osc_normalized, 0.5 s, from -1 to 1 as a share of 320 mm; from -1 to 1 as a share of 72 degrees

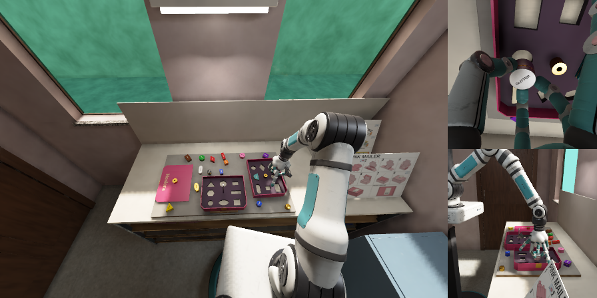R 596 -30 95, 0 1 -100, 54 84 0, 33, tips 0 -24 147, 103 -33 137, 14 20 147, -14 20 147, -105 -34 136. Base. Camera 19 202 921, 64 13 -76, 20 -98 0

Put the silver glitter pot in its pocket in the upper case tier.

[0.001, 0.000, -0.091, 0.000, 0.000, 0.000, 0.78, 0.000, 0.000, 0.000, 0.000, 0.000, 0.000, 0.000, 0.000, 0.000, 0.000, 0.000, 0.000, -0.007, -0.004, -0.006, 0.000, 0.000, 0.000]
